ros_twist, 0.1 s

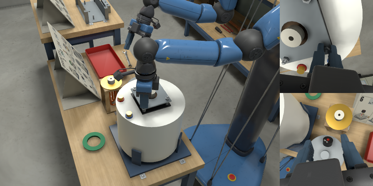R 464 -322 1013, 51 15 -85, 28 -96 0, 56. L 590 -25 1009, 0 0 -100, 60 80 0, 12. Base. Camera 955 526 1691, -38 -61 -69, -85 52 1

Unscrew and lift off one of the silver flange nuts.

right_twist: {linear: {x: 0.000, y: 0.000, z: 0.000}, angular: {x: 0.00, y: 0.00, z: 0.00}}
right_gripper: {position: 0.056}
left_twist: {linear: {x: 0.000, y: 0.000, z: 0.000}, angular: {x: 0.00, y: 0.00, z: 0.00}}
left_gripper: {position: 0.027}
cmd_vel: {linear: {x: 0.000, y: 0.000}, angular: {z: 0.00}}
